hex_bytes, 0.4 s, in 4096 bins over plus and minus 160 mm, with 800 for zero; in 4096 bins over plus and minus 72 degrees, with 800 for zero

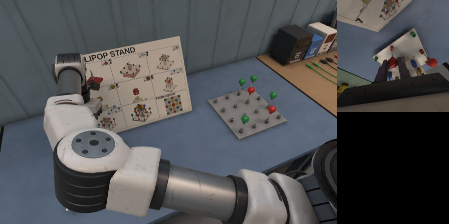R -268 524 411, -4 96 -27, 100 2 -6, 26. Base. Camera 636, -1 72 70, 100 2 0

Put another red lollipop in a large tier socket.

81580084E800800800CA5800800800
